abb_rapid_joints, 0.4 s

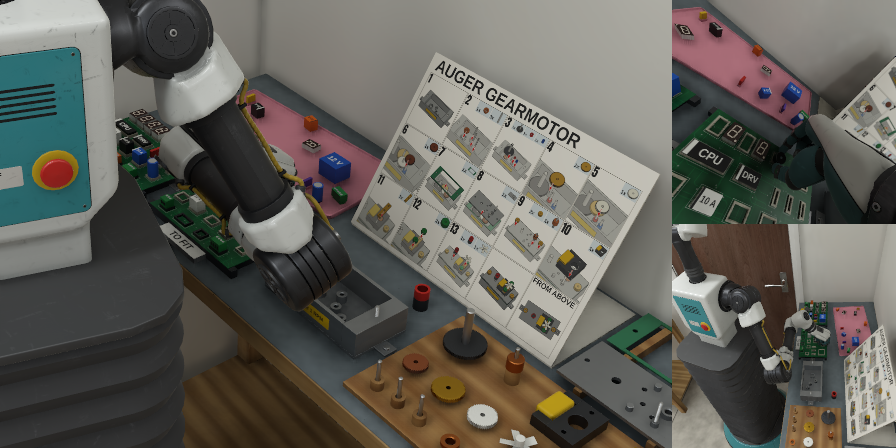R joints -25 26 123 -13 -92 86, 261 -412 34, 1 1 -100, 27 -96 -1, 7, tips 15 31 124, 15 63 125, 6 44 70, -10 40 62, -22 39 56. Torso joints 447. Base. Camera -1094 127 1039, 73 -36 -58, -40 -91 6
MoveAbsJ [-25.2,25.8,122.6,-13.4,-92.0,85.9], vmax, fine, tool0;
g_MoveTo 7.2;
Set_thumb [15.3,31.0,124.3];
Set_index [15.5,62.6,125.4];
Set_middle [6.2,43.8,70.1];
Set_ring [-9.9,40.3,62.5];
Set_little [-21.7,39.2,56.4];
Set_torso [447.3];
Set_base [0.0,0.0,0.0];

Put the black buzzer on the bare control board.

MoveAbsJ [-25.3,27.3,124.9,-12.2,-94.4,86.2], vmax, fine, tool0;
g_MoveTo 12.2;
Set_thumb [15.3,28.0,124.3];
Set_index [15.5,66.6,125.4];
Set_middle [6.2,43.8,71.1];
Set_ring [-9.9,40.3,63.5];
Set_little [-21.6,39.3,57.4];
Set_base [0.1,-0.1,0.0];
